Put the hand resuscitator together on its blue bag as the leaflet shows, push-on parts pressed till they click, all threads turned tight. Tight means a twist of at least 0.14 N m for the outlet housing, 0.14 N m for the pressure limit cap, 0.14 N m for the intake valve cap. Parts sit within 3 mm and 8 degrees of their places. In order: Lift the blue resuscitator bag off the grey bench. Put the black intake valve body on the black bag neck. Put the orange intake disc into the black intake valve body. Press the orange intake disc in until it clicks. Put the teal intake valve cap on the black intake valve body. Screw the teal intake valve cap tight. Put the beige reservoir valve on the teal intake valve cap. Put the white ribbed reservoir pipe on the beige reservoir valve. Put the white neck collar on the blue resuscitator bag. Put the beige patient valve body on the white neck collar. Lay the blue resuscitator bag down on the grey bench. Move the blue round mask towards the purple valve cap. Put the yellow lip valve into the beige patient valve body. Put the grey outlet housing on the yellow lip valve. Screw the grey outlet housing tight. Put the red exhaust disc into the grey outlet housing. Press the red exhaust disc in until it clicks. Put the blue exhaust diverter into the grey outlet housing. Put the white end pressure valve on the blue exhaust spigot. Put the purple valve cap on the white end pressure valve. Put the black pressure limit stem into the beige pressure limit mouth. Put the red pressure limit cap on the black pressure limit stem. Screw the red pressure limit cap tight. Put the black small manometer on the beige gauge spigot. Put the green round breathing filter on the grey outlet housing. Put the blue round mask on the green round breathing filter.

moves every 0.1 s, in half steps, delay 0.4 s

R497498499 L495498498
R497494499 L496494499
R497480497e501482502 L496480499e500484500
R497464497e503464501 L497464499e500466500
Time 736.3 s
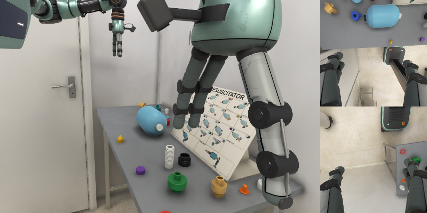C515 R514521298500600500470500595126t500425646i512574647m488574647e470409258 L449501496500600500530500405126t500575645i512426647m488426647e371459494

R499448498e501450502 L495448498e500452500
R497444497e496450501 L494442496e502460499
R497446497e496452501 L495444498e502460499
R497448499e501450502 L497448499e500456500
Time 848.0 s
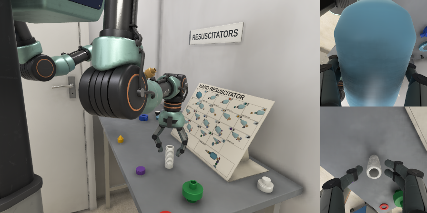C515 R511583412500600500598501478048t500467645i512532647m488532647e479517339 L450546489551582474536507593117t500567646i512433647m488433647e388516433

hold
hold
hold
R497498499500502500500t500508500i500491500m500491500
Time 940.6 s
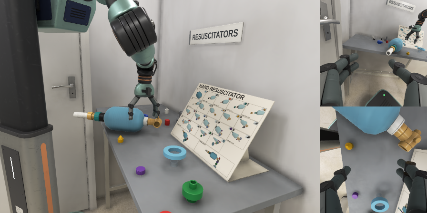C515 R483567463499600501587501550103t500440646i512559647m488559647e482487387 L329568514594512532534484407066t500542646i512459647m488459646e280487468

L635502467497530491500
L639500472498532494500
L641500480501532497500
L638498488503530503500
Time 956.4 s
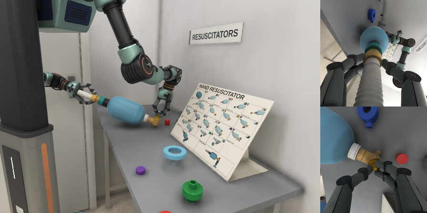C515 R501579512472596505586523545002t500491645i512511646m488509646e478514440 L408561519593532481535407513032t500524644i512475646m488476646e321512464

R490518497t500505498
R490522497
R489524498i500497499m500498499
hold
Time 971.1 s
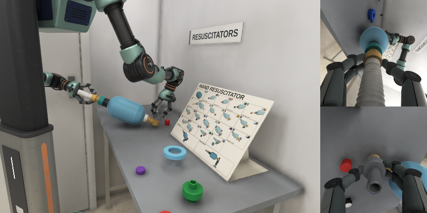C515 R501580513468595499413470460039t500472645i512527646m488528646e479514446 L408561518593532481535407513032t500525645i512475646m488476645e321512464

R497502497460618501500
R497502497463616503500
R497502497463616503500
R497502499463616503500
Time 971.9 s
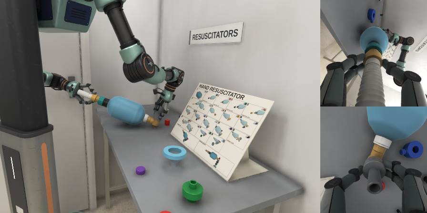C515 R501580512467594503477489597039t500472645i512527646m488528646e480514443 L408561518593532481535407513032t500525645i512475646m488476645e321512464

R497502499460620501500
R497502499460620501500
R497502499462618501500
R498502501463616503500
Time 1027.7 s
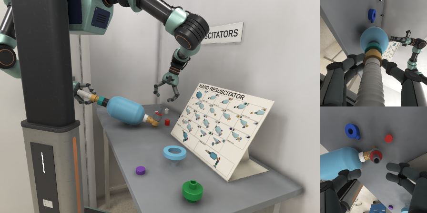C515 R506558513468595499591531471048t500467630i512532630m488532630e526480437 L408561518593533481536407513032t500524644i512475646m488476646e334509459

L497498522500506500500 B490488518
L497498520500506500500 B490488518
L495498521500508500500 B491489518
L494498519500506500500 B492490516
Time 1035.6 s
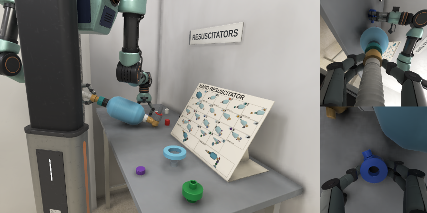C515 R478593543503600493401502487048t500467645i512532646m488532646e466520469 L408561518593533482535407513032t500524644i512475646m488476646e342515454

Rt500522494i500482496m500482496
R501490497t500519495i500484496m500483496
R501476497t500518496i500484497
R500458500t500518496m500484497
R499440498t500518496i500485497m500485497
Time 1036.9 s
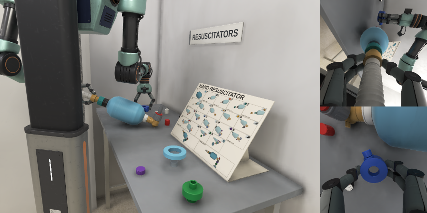C515 R478578543503600494401502487048t500467645i512532646m488532646e465520468 L408561518593533482535407513032t500524644i512475646m488476646e342515454

L491498493500498500500 B501498495
L483498489500496500500 B503497490
L477498489500494500500 B505496485
L473498488500492500500 B506495482
L473498488500492500500 B506495482
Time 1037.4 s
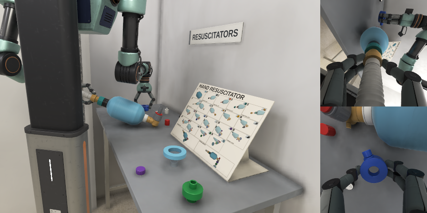C515 R479578543503600493401502487048t500467645i512532646m488532646e465520468 L408561518593533482535407513032t500524644i512475646m488476646e342515454

L476498487500494500500 B505495483
L482498491502496499500 B504496487
L489498493 B502498493
hold
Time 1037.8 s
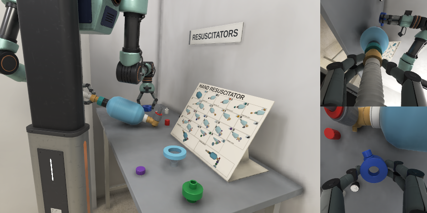C515 R484578541502600493400502490048t500467645i512532646m488532646e468520467 L407561518593533482535407514032t500524644i512475646m488476646e338513456

hold
hold
hold
hold
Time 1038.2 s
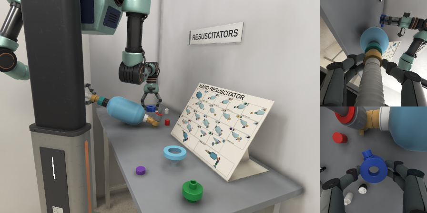C515 R489578540502600493400502494048t500467645i512532646m488532646e470520466 L408561518593533482536407513032t500524644i512475646m488476646e335511458

L501498497
hold
hold
R510496499506518500500t500526492i500480495m500479495 L499498498
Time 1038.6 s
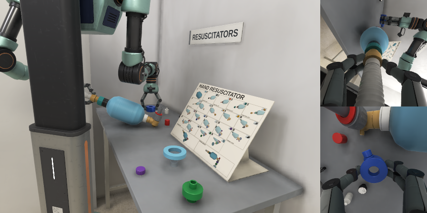C515 R488578540502600493400502494048t500467645i512532646m488532646e470520466 L407561518593533482535407513032t500524644i512475646m488476646e335511457

R523492498513538500500t500537485i500471491m500471491
R533488497518558502500m500470491
R537482496521570505500m500471491
R535476498522576509500t500534486i500472491
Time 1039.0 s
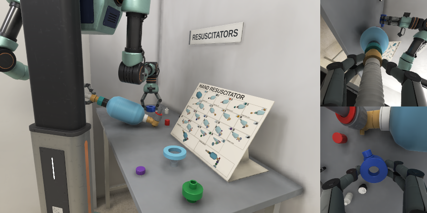C515 R489578540502600493400502495048t500467645i512532646m488532646e470520466 L408561518593533482535407513032t500524644i512475646m488476646e335511457

R532472499521576512500t500534487m500472491
R523468500521576516500
R518466498519576519500
R512462498517574524500
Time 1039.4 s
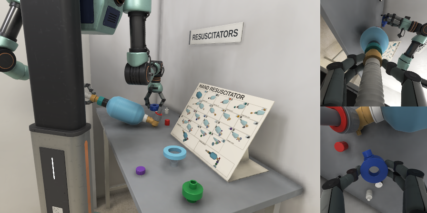C515 R495575540500600506407498537047t500468645i512532646m488532646e477520460 L407561518593533482535407513032t500524644i512475646m488476646e335511457

R506460498514570527500t500533488i500473492m500472492
R499456496513570531500
R492454494510566535500
R485452493507564538500
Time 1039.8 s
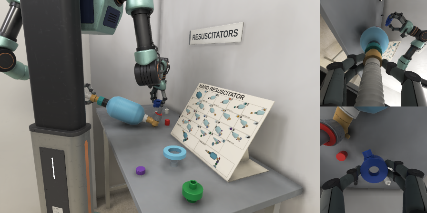C515 R500569541496598521439481577047t500468645i512532646m488532646e488519452 L407561518593533482535407513032t500524644i512475646m488476646e335511458

R480450490504564541500
R473450488499562545500
R468450486495560546500
R462448482492558549500
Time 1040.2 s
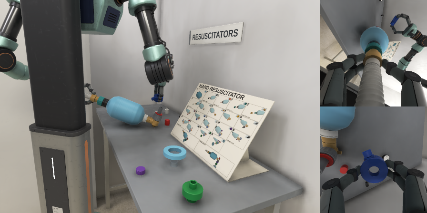C515 R499560541487594533487466593047t500468645i512532646m488532646e499515444 L408561518593533482535407513032t500524644i512475646m488476646e335511458

R456448477488556549500
R455450474480554552500
R455456469476554551500
R470476462468552543500
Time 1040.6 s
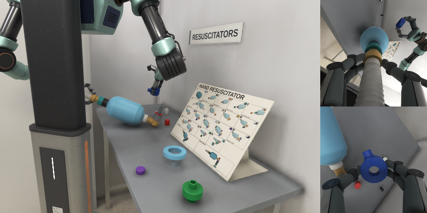C515 R493550538475588540538471588047t500468645i512532646m488532646e509509437 L408561518593533482535407513032t500524644i512475646m488476646e335511458

R488498453460554537500
R515522446452556527500
R539542442449556518500
R552552437446560510500
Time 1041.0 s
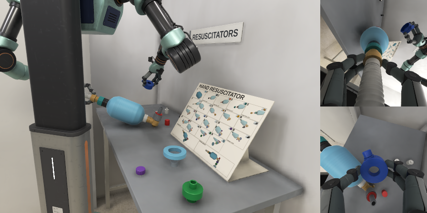C515 R484541533460583540573502568047t500468645i512532646m488532646e520500432 L408561518593533482535407513032t500524644i512475646m488476646e335511457

R558550437447562506500
R561546434448564503500
R559540439453560500500
R550530449461550497500
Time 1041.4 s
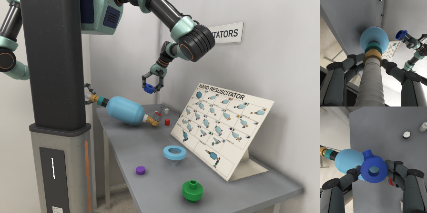C515 R488546522459587528590533529047t500468645i512532646m488532646e530490429 L408561518593533482535407513032t500524644i512475646m488476646e335511457

R534518465473536497500
R517508481487520498500
hold
R497498499497500499500
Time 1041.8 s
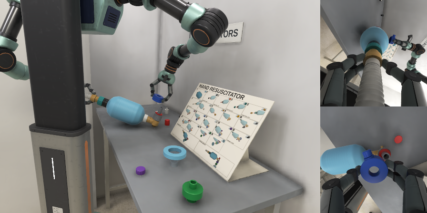C515 R500556509466593512590536476047t500468645i512532646m488532646e539477429 L408561518593533482536407513032t500524644i512475646m488476646e335511457

R498496501
hold
R500498500
R506504511502500499500
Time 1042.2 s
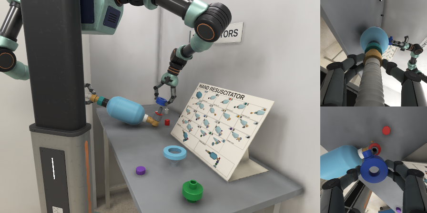C515 R504558505469595508587532462047t500468645i512532646m488532646e542472430 L408561518593533482536407513032t500524644i512475646m488476646e335511457

R512510523501500497500
R511516532
R508518533499498498500
R500516525
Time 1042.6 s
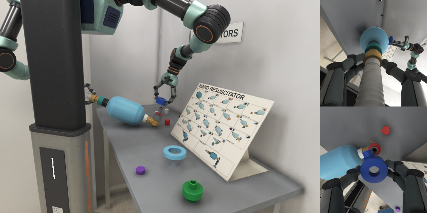C515 R504558505469595507587531462047t500468645i512532646m488532646e541474430 L408561518593533482535407513032t500524644i512475646m488476646e335511457

R497512516
R496506508
hold
R499498498
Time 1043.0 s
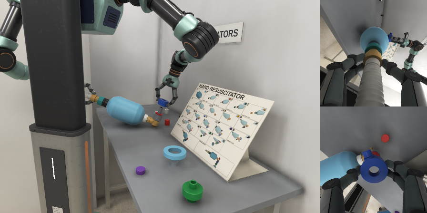C515 R507561512470595507588530463047t500468645i512532646m488532646e533487430 L408561518593533482536407513032t500524644i512475646m488476646e335511457

hold
Rt500537485i500469489m500469489
R497502499498500501500t500541482i500465487m500465487
R497506499t500542481m500464487
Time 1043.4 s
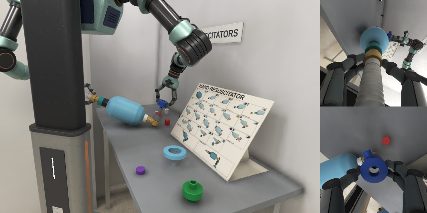C515 R506562513470595507588530463047t500468645i512532646m488532646e528493432 L408561518593533482536407513032t500524644i512475646m488476646e335511457

R496508499i500465486
R495508498
R495510498
R495510498
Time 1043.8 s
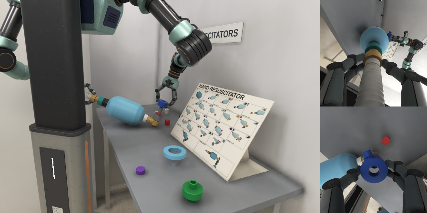C515 R506563513470595506588530463047t500468645i512531646m488532646e528493432 L408561518593533482536407513032t500524644i512475646m488476646e335511457

R496508499
R496508499
R496510499
R495510498
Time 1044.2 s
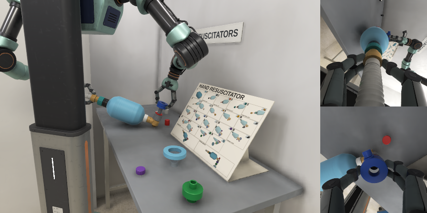C515 R505565513470595506588530462047t500468645i512531646m488532646e525495432 L408561518593533482536407513032t500524644i512475646m488476646e335511457

R495508498
R495508498
R496510499
R496510499
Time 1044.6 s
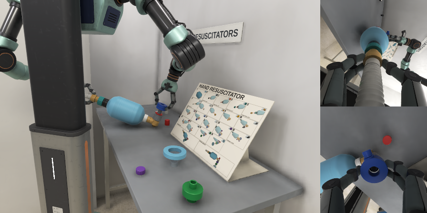C515 R505567513470595506588530462047t500468645i512531646m488532646e523498432 L408561518593533482536407513032t500524644i512475646m488476646e335511457

R496508499
R496508499
R496510499
R496510499 Lt500462480i500534485
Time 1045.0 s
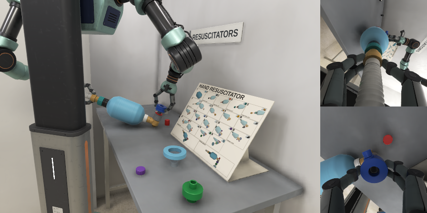C515 R504570513470595506588530462047t500468645i512531646m488532646e520500432 L408561518593533482535407513032t500524644i512475646m488476646e335511457

R496508499
R496508499
R494510500
R496510499
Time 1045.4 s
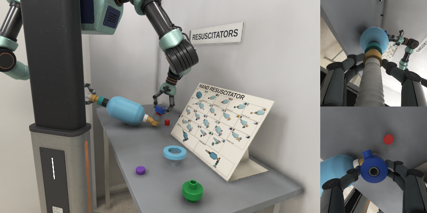C515 R503572513470595506588530462047t500468645i512531646m488532646e518501432 L408561518593533482535407513032t500524644i512475646m488476646e335511457

R495508498
R495508498
R495510498
R496510499
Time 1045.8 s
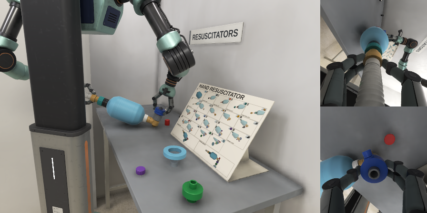C515 R502574513470595506588530463047t500468645i512531646m488532646e515503432 L408561518593533482535407513032t500524644i512475646m488476646e335511457

R496512499
R495516498
R493520498
R492524496t500543479i500466488m500465488
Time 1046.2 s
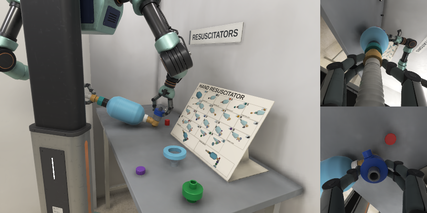C515 R502575513470595506588530463046t500468645i512531646m488532646e513504432 L408561518593533482535407513032t500524644i512475646m488476646e335511457

R492522496 L501498502
hold
hold
R501504496
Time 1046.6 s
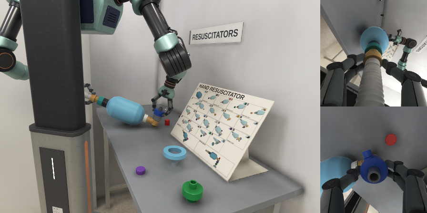C515 R502576513470595506588530463046t500468645i512531646m488532646e513505432 L407561517593533482535407513032t500524644i512475646m488476646e335511458

R505488496
R506486500
R504486501
hold
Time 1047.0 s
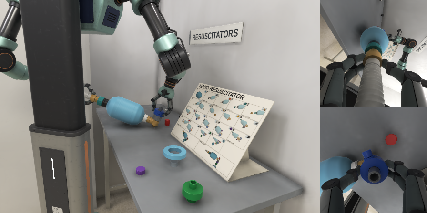C515 R501576513470595506588530463046t500468644i512531646m488532646e512505432 L407561517593533482535407513032t500524644i512475646m488476646e335511458

hold
hold
hold
hold
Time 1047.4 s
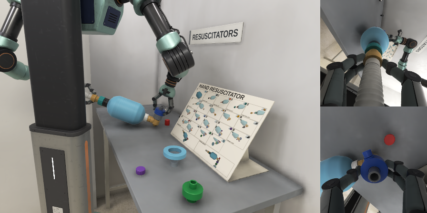C515 R502574513470595506588530462046t500468644i512532646m488532646e515504432 L408561518593533482535407513032t500524644i512475646m488476646e335511457

R500498500t500523493i500481496m500481496
R500500500t500501500i500499500m500499500
Rt500499500i500501500m500501500
Rt500498500i500502500m500503500
R499496498t500498500i500503500m500504500
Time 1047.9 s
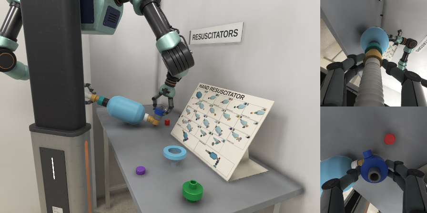C515 R502574513470595506588530462046t500468644i512532646m488532646e515504432 L408561518593533482535407513032t500524644i512475646m488476646e335511457

R499494498t500494500i500507500m500507500
R501490497t500492500i500507500
R504484499t500495501i500505500
R508474499
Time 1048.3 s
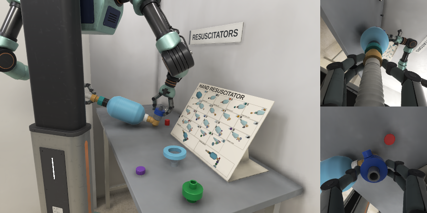C515 R502574513470595506588530462052t500465645i512534647m488534647e515504432 L408561518593533482535407513032t500524644i512475646m488476646e335511457

R511464500
R513458500
R510458499
R506474498
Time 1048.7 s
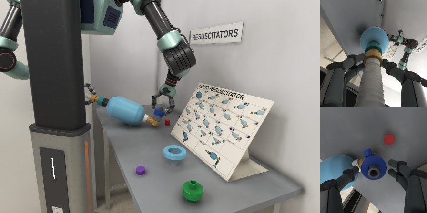C515 R503573513470595506588530462065t500458645i512540647m488540647e516502432 L408561518593533482536407513032t500524644i512475646m488476646e335511457

hold
hold
hold
hold
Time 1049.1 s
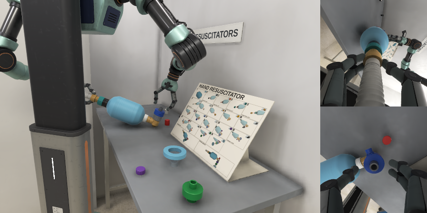C515 R505565513470595506588530462066t500458646i512541647m488541647e525496432 L408561518593533482536407513032t500524644i512475646m488476646e335511457

hold
R500498500
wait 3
R507484502502502499500t500508500i500492500m500492500
R517470505t500505500i500496500m500496500
R526466512503506497500t500519496i500485498m500485498
R530470525505510496500t500505500i500495500m500495500 L499498498502500499500
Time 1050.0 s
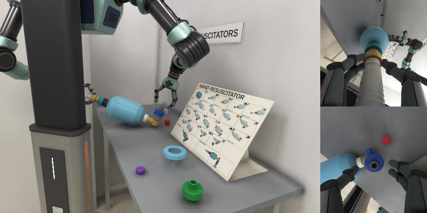C515 R506564513470595506588530462066t500458646i512541647m488541647e526495432 L408561518593533482536407513032t500524644i512475646m488476646e335511457

R535486541508516497500t500503500 L499498498510504499500
R540504554509520497500t500496502i500501501m500501501 L499498496521508499500
R540518564510524499500t500498500 L498498494531512498500
R535526570510524499500t500499500m500499500 L497498492537516497500
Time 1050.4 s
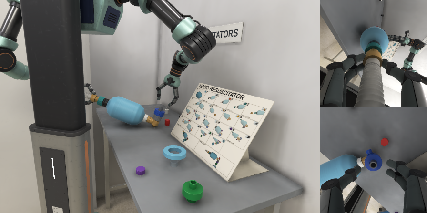C515 R509560515471595508587530461051t500466645i512534646m488534646e532489433 L408561518593533482536407513032t500524644i512475646m488476646e335511457

R528532575510526499500 L497498492541518496500
R520534576508524499500 L497498492543516495500
R506532578507522502500 L497498492543516495500
R494532579506520504500 L497498492541518496500
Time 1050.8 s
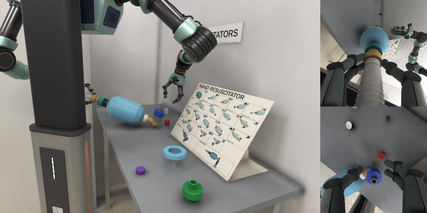C515 R517560525474595517582531452046t500468646i512531647m488531647e532491437 L408561517592535482535406499032t500524644i512475646m488476646e335510457

R481530579505518507500 L498498494541518496500
R470526578503514508500 L497498492541518496500
R463522577500510506500 L497498492541516496500
R461520571499504503500 L497498492541516496500
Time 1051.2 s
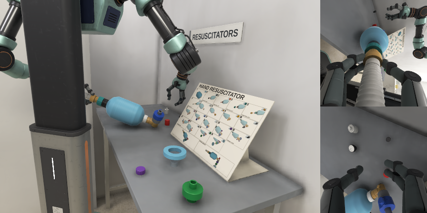C515 R522567541477594526572535440046t500468645i512531647m488531647e522504448 L408561516590538482531411467032t500524644i512475646m488476646e335510455

R468520564497496497500 L497498492541518496500
R478522559494488489500 L497498492541518496500
R493522551491476482500 L497498492541516496500
R503522545489468476500 L497498492543516495500
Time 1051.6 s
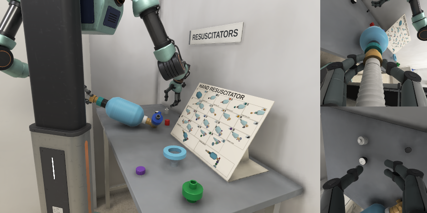C515 R517573558475592530564539434046t500468645i512531647m488531647e510512464 L407561515589542483524424439032t500524644i512475646m488476646e335509453

R509516537486460473500 L498498494543518495500
R507510532484456472500 L498498494541518496500
R504502528482456474500 L498498494540516494500
R501498527483456476500 L498498494538516495500
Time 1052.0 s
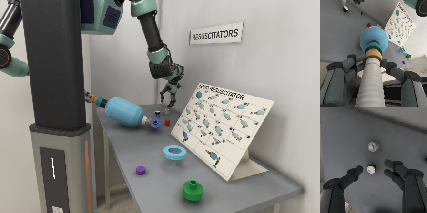C515 R512578571478594524571533438046t500468645i512531647m488531647e501514481 L407561514588545485514445417032t500524644i512475646m488476646e335507451

R498494520487464481500 L498498494532512495500
R498492511489474487500 L499498496522508496500
R499494504493486492500 L499498496512504498500
hold
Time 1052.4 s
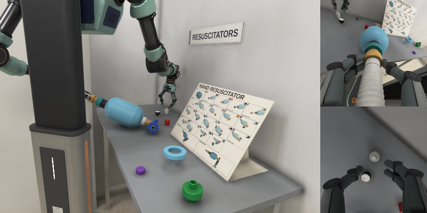C515 R514581578491599509591512460046t500468645i512531647m488531647e495509497 L407561513588547488502472404032t500524644i512475646m488476646e334506448

hold
hold
hold
hold
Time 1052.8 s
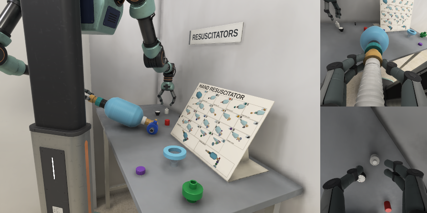C515 R514580581500600500598500478046t500468645i512531647m488531647e492504506 L407561513588546490495489401032t500524644i512475646m488476646e334505447

L499498496
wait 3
R501510497503500501500
R504522499
R504530499
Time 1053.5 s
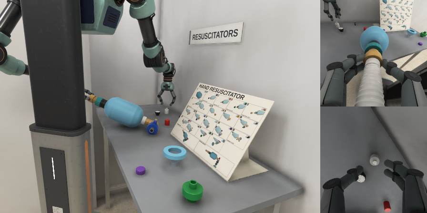C515 R514580581500600500598500479046t500468645i512531647m488531647e492504506 L407561512588546491495489401032t500524644i512475646m488476646e334505447

R501530502
R498532501
R497532499
R499526498
R501520496
